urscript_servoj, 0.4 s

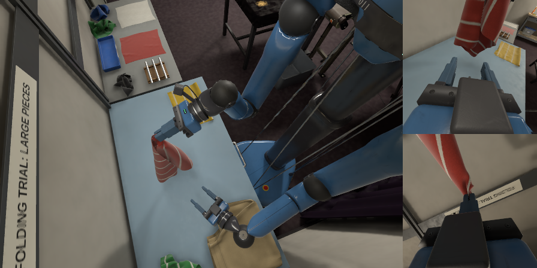R joints -15 17 137 -19 -87 -153, 589 -157 1310, 93 -10 -36, 21 94 28, 3. L joints 1 12 75 76 -72 -89, 571 17 1000, 30 -92 -25, -95 -31 0, 59. Torso joints 797. Base. Camera 579 112 1826, -17 -37 -91, -86 50 -4
servoj([-0.2596, 0.2888, 2.3926, -0.3385, -1.5107, -2.6732]) # right
rq_move(248) # right
servoj([0.0164, 0.2012, 1.3051, 1.3299, -1.2634, -1.5599]) # left
rq_move(96) # left
set_torso([0.797])
set_base([0.000, 0.000, 0.0000])

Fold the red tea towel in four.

servoj([-0.2914, 0.3029, 2.3864, -0.4534, -1.5253, -2.6271]) # right
servoj([-0.0702, 0.1143, 1.3503, 1.4139, -1.0903, -1.5969]) # left
set_base([0.000, 0.000, 0.0003])
